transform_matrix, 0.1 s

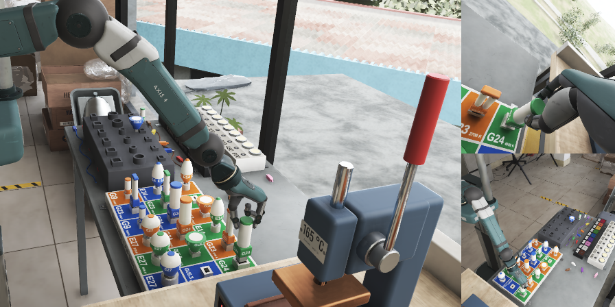R 213 674 159, 0 0 -100, 24 97 0, 15, tips 15 26 124, 15 67 125, 7 45 63. Base. Camera 1031 180 787, -80 42 -42, 42 90 10
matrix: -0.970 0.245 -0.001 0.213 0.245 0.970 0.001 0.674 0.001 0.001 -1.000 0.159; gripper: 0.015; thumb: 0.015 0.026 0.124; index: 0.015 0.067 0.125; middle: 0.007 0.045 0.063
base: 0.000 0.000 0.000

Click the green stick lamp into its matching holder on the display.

matrix: -0.970 0.245 0.000 0.214 0.245 0.970 0.001 0.674 0.001 0.001 -1.000 0.154; gripper: 0.000; thumb: 0.015 0.040 0.120; index: 0.017 0.053 0.121
